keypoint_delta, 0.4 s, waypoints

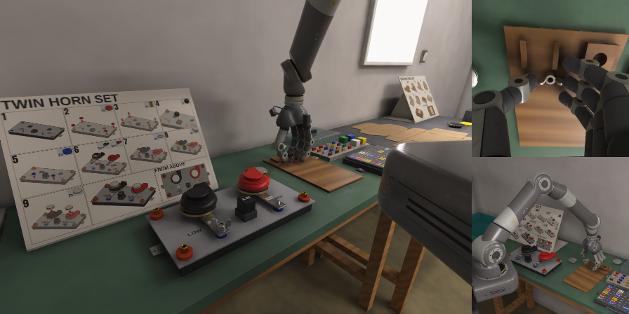R 192 292 790, 3 100 2, 82 -3 57, 36, tips 0 -30 176, 30 26 178, 0 29 178, -30 25 178. Camera 327, 0 36 93, 100 0 0

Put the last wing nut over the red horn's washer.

R500500500514500510486501490t500510498i500498499m500494499r500498499
